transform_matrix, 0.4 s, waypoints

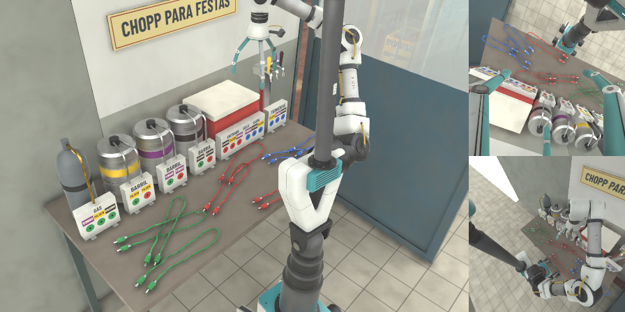R 437 -80 1320, -1 0 -100, -5 100 0, 174, tips 0 -93 200, 81 47 200, -81 47 200. Base. Camera -601 796 1973, 64 -47 -61, -59 -81 1
matrix: -0.999 -0.049 -0.006 0.437 -0.049 0.999 0.004 -0.080 0.005 0.004 -1.000 1.320; gripper: 0.174; thumb: 0.000 -0.093 0.200; index: 0.081 0.047 0.200; middle: -0.081 0.047 0.200
base: 0.000 0.000 0.000

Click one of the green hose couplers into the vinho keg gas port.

matrix: -0.872 -0.487 -0.051 0.442 -0.490 0.870 0.058 -0.071 0.016 0.076 -0.997 1.267; gripper: 0.137; thumb: 0.000 -0.073 0.200; index: 0.064 0.036 0.200; middle: -0.064 0.036 0.200
